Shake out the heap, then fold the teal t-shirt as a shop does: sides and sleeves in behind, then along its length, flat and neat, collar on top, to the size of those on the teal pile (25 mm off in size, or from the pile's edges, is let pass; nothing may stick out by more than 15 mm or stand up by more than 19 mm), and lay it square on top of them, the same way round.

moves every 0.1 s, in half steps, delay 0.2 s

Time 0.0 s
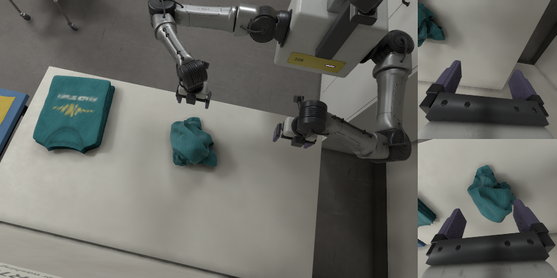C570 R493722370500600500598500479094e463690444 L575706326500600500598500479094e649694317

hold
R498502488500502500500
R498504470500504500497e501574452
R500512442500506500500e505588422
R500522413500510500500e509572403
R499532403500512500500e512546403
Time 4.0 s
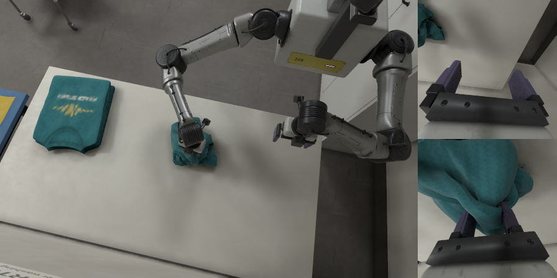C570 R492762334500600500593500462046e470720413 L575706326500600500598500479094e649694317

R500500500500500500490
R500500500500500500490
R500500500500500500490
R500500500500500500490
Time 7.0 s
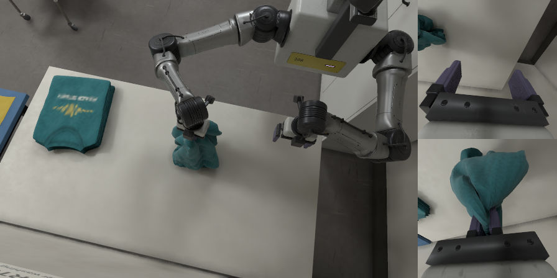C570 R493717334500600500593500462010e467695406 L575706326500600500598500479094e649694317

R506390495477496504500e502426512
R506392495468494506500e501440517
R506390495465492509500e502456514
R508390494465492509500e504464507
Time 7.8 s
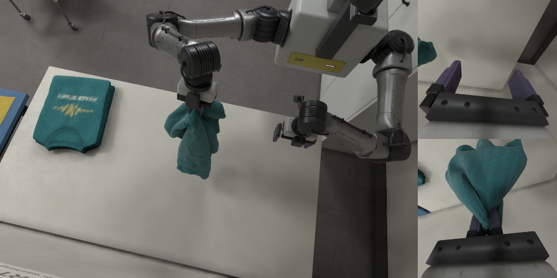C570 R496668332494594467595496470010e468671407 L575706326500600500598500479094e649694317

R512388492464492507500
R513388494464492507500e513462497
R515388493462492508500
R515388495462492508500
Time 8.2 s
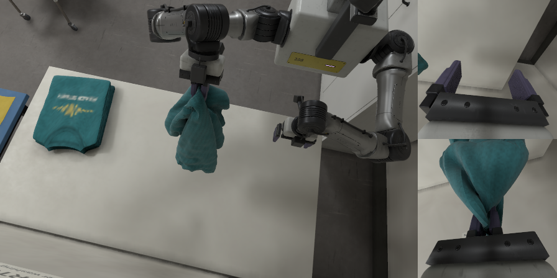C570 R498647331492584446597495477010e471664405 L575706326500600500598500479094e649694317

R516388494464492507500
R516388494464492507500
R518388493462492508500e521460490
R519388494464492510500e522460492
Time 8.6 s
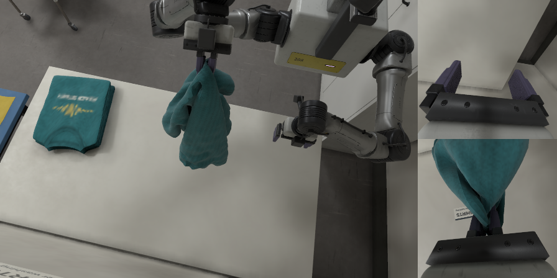C570 R501623330491566426599495484010e474655403 L575706326500600500598500479094e649694317

R519388497465492509500e523460491
R516398497467492507500e524470485
R516412497471492506500e523476481
R512438498480494504500
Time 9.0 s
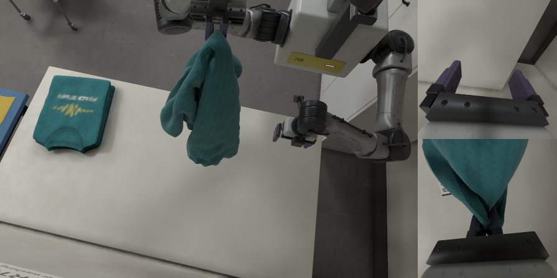C570 R506596328493542409600498491010e479647401 L575706326500600500598500479094e649694317

R507462499486498502500
R502482499
hold
hold
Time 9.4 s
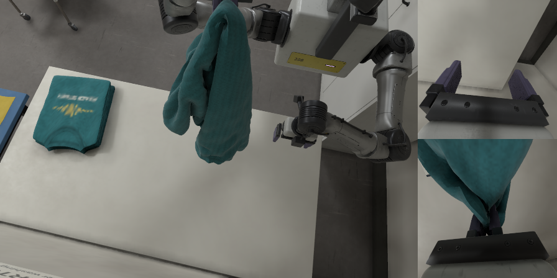C570 R508582328495527404600500495010e483642398 L575706326500600500598500479094e649694317

hold
R500580500
R500654500e427608541
R500632500500498500500e443588541
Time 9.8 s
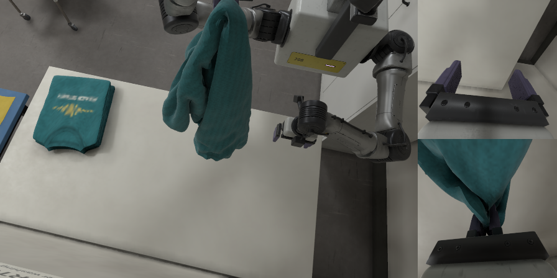C570 R508581328495526404600500495010e483642398 L575706326500600500598500479094e649694317

R501550502
R500448500
R499366498
R500336500
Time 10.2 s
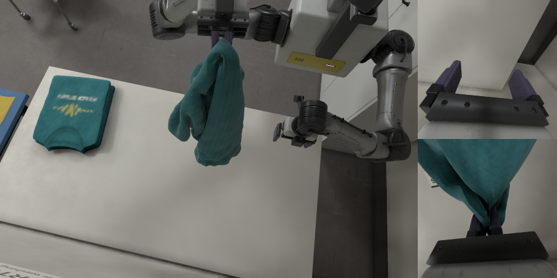C570 R508604328496526404600500495010e473657404 L575706326500600500598500479094e649694317

R501390502
R501470502e514478501
R500570500e457552521
R498644501e423604536
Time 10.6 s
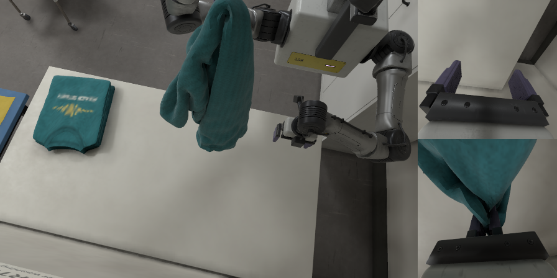C570 R508577328496527404600500496010e486639396 L575706326500600500598500479094e649694317

R499660498e427610544
R500596500
R500510500
R500406500
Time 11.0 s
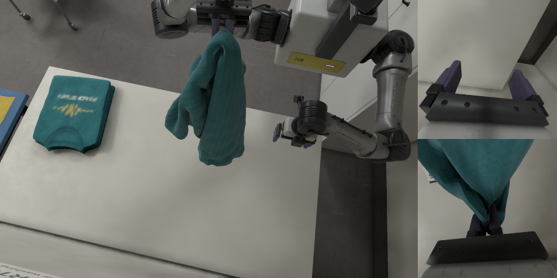C570 R508600328495525403600500495010e475655403 L575706326500600500598500479094e649694317

R500350500
R503388500
R501458502
hold
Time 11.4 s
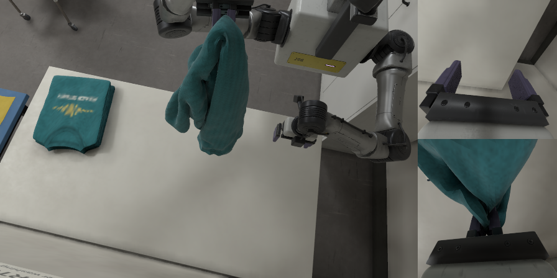C570 R508587328496527404600500496010e481646398 L575706326500600500598500479094e649694317

hold
hold
hold
hold
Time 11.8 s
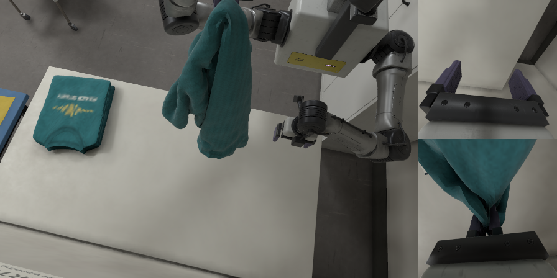C570 R508581328496526404600500496010e484643397 L575706326500600500598500479094e649694317

hold
hold
hold
hold
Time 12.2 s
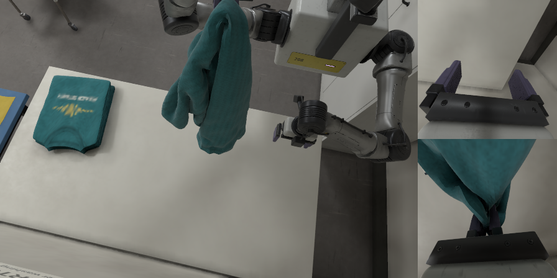C570 R508581328496526404600500496010e483643397 L575706326500600500598500479094e649694317

R497518500503500500500
R494540500508500501500e483518511
R491572502516498500500e473532518
R488598505523498499500e467546520
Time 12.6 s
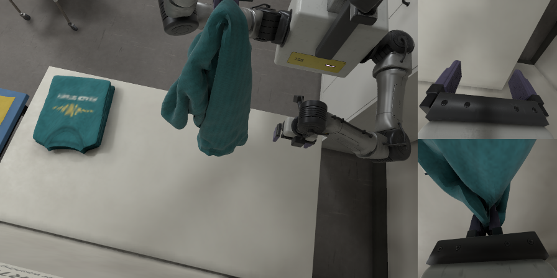C570 R508583328496527404600500495010e483643397 L575706326500600500598500479094e649694317

R485612505526500499500e466552521
R485612505526500499500e468550522
R488612505527500498500e471548525
R487610506527498498500
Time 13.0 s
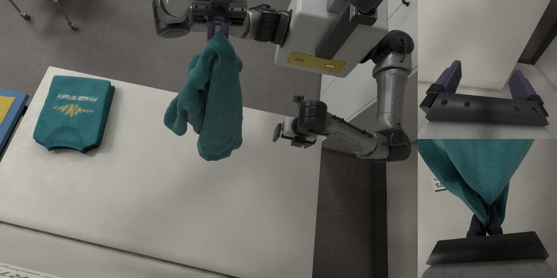C570 R506602329496540409600501496010e476652401 L575706326500600500598500479094e649694317

R485610505526498499500
R485610505526500499500
R487612506526500499500
R487610506526500499500
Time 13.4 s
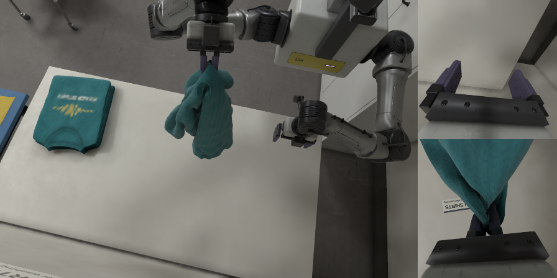C570 R503626330497557418600500496010e471663407 L575706326500600500598500479094e649694317

R487610506527500498500e485536529
R488608508526498499500e488528532
R488598508523498499500e489528528
R490584506520500499500
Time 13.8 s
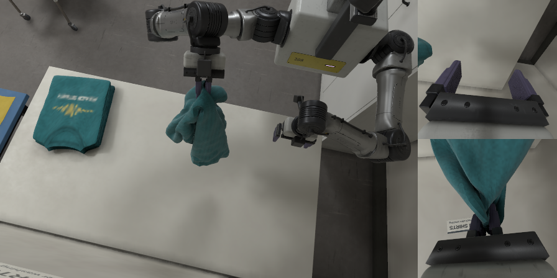C570 R500650331497571430600500496010e467672412 L575706326500600500598500479094e649694317

R493558504514500498500
R496534501508500501500
R497514500
R498504501502500499500
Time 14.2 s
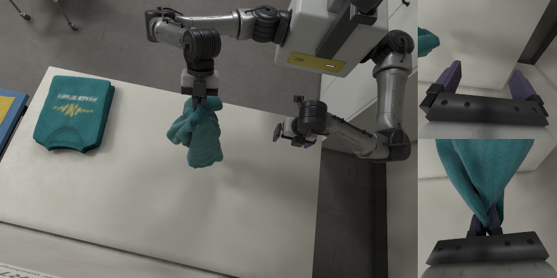C570 R498668332498581441600500496010e465677417 L575706326500600500598500479094e649694317

hold
hold
hold
hold
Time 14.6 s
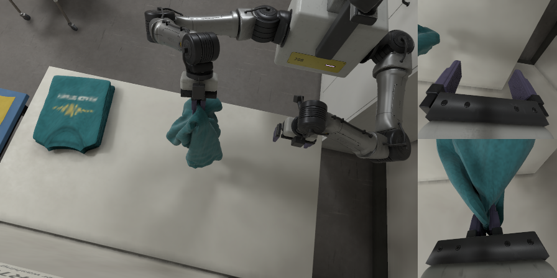C570 R498670332498582443600500496010e465678417 L575706326500600500598500479094e649694317

hold
hold
hold
hold
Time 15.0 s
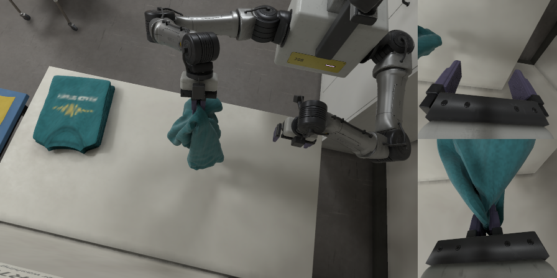C570 R498670332498582443600500496010e465678417 L575706326500600500598500479094e649694317

hold
hold
hold
hold
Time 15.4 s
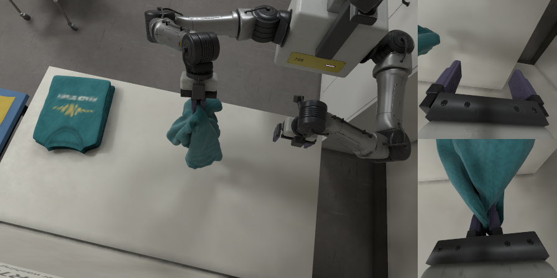C570 R498670332498582443600500496010e465678417 L575706326500600500598500479094e649694317

hold
hold
hold
hold
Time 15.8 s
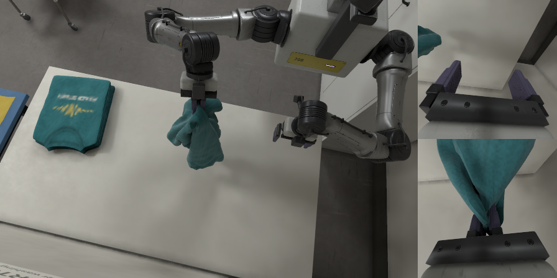C570 R498670332498582443600500496010e465678417 L575706326500600500598500479094e649694317

hold
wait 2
L497500503497504503500e504494499
L491500505495512507497e506484498
L487500509490520513500e519468494
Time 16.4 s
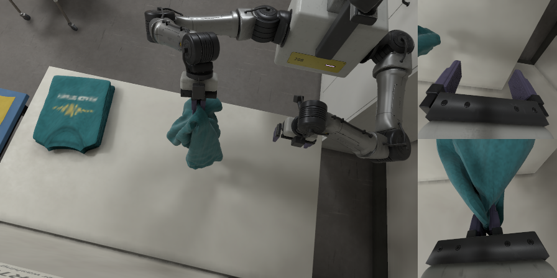C570 R498670332498582443600500496010e465678417 L575706326500600500598500479094e649694317

L481498511486526517495e522458495
L479496513484530519505e523452496
L478500514486530520504e521466497
L479500515486530520500
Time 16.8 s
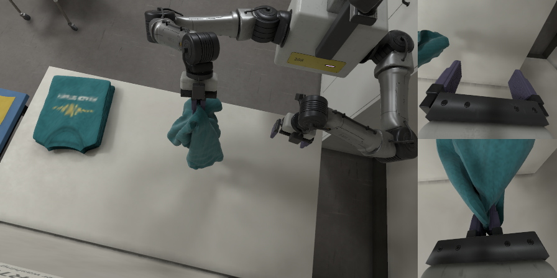C570 R498669332498582443600500496010e465677417 L572705328491599493594506466093e652688316

L479496515486530520500
L478498514487530519500
L478498514486530520496
L479498515486530520500
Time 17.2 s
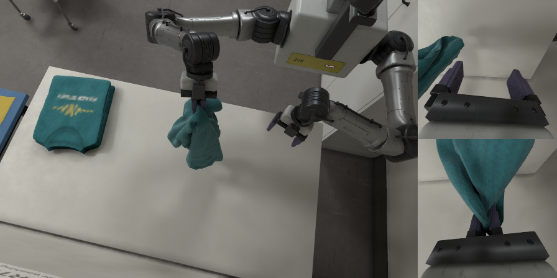C570 R498670332498582443600500496010e465678417 L568705331475596486582514445087e655684316

L479498515486530520500
L479500515486530520500
L477498517484530519495
L477498517484530519500
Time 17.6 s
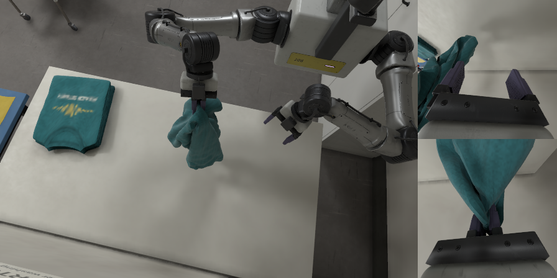C570 R498670332498582443600500496010e465678417 L563705334458589484565518426083e656688315

L479498515486530520500
L480498517486530520500
L480496517486530520496
L479498518486530520500
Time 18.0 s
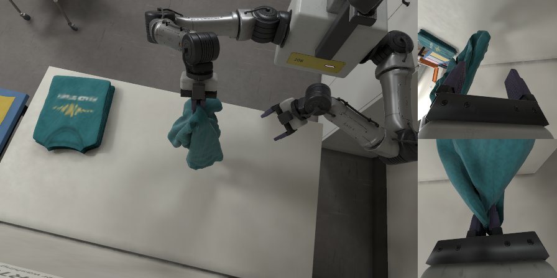C570 R498670332498582443600500496010e465678417 L559705337444582485547516413078e658692315

L479498518484530519500
L479498518484530519500
L479496518487530519497
L482498516489528518500
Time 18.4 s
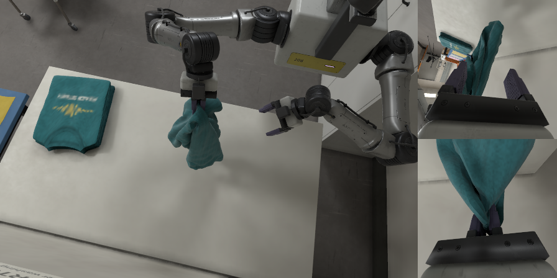C570 R498670332498582443600500496010e465678417 L554704341429570492522510403074e659697315

L486498515489524515500
L491498511491516511500
L492498506495510507500
L497500503
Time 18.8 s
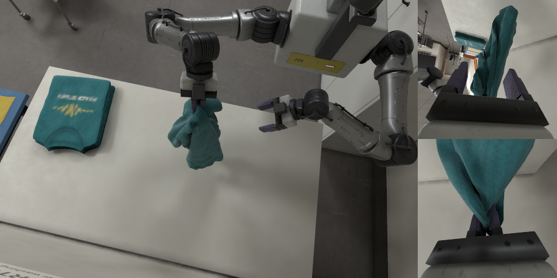C570 R498670332498582443600500496010e465678417 L550703344421561500503503400071e659702316

L498500501501502502503
L500500500500500500500
hold
hold
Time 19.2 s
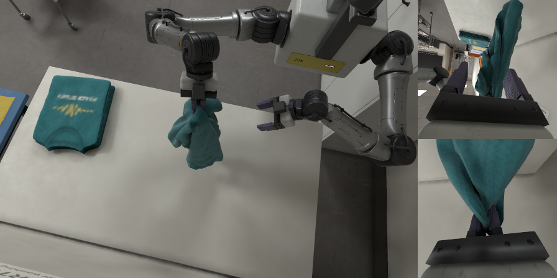C570 R498670332498582443600500496010e465678417 L549703346418557504496500400071e659703316

hold
L500500500500500500496
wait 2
L495490504500498506506
L487478509498494510500
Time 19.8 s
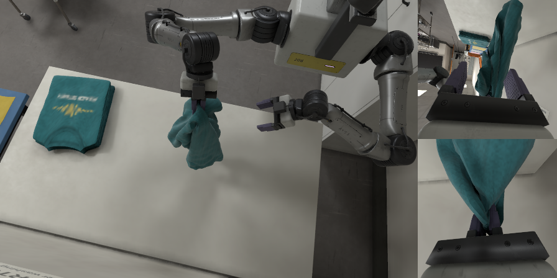C570 R498670332498582443600500496010e465678417 L549703346418558503496500400074e659703316

L476464515497488515500
L465454517498482520500
L457454518498482523500
L453462516497482524497
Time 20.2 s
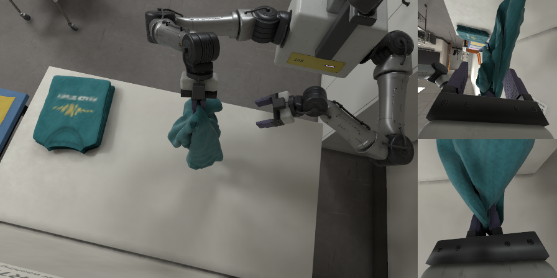C570 R498670332498582443600500496010e465678417 L547699347415552499501499400070e656703316

L449470514498482525500
L445474513498480525496
L442480510497480524506
L441488508497482524500e439522531
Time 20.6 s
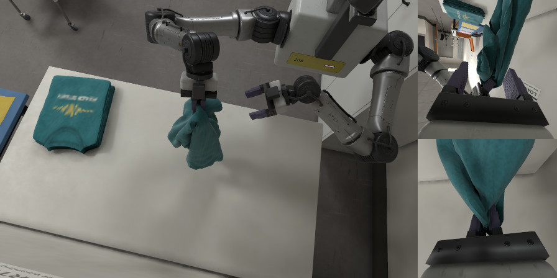C570 R498670332498582443600500496010e465678417 L537691351408537486514499401070e645705319

L437498504497488515500e450518527
L434504496498494507500e451508526
L430512486e459504522
L435516479498500501500e466500519
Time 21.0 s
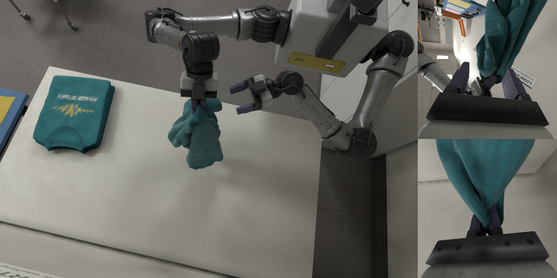C570 R498669332498582443600500496010e465678417 L524688352406522474526500404066e632710325

L452514481
L470510486
hold
hold
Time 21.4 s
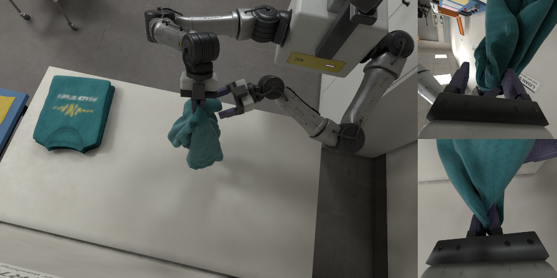C570 R498670332498582443600500496010e465678417 L511690349406520473527500404066e624710330

L500500500
hold
hold
L500500500500500500460
L500500500500500500460
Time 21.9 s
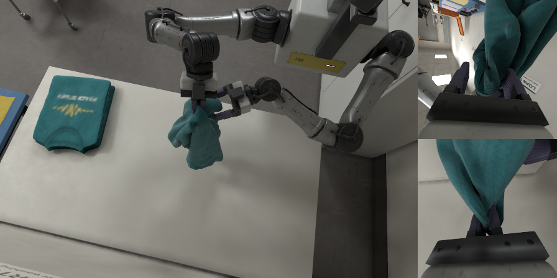C570 R498670332498582443600500496010e465678417 L509691348406520473527500404066e623710330

L500500500500500500460
L500500500500500500460
L500500500500500500460
L500500500500500500460
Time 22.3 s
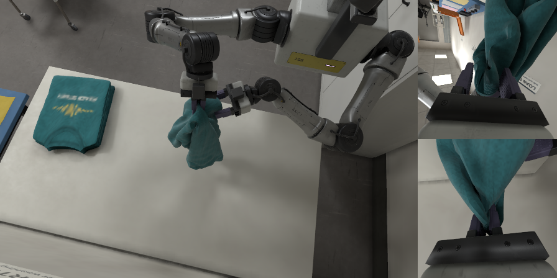C570 R498670332498582443600500496010e465678417 L509691348406520473527500404047e623710330

L499500498500500500466
hold
L500500500
hold
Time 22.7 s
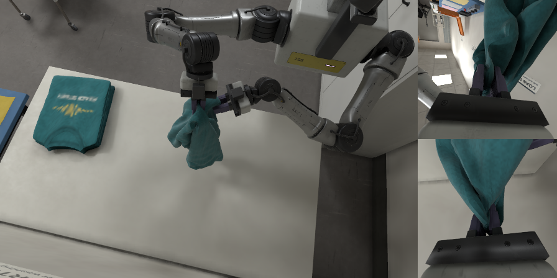C570 R498670332498582443600500496010e465678417 L509691348406520473527500404016e623710330

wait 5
R500500500500500500540
hold
hold
hold
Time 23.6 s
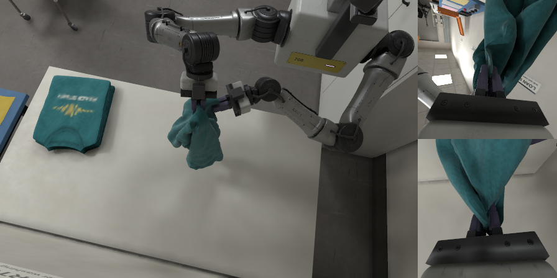C570 R498670332498582443600500496010e465678417 L509691348406520473527500404004e623710330

hold
hold
hold
hold
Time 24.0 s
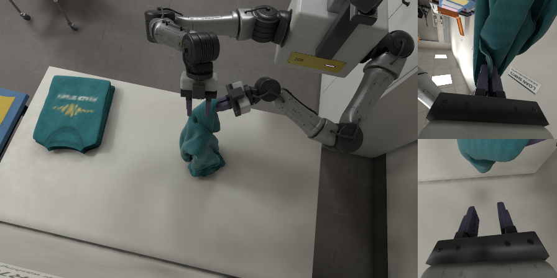C570 R498670332498582443600500496043e465678417 L509691348406521473527500404004e623710330

hold
hold
hold
hold
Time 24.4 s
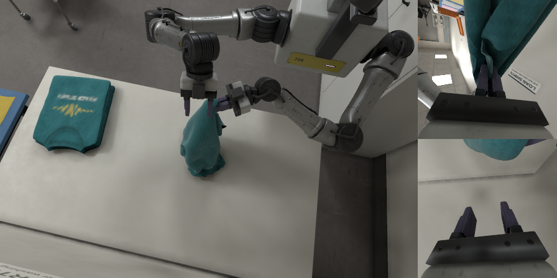C570 R498670332498582443600500496050e465678417 L509691348406521473527500404004e623710330

R497490503500498500505 L503498497
R494480505498496501506 L508498494
R488464510498494501500 L512498490500498500500
R480454514497490500510 L517498486501496502500
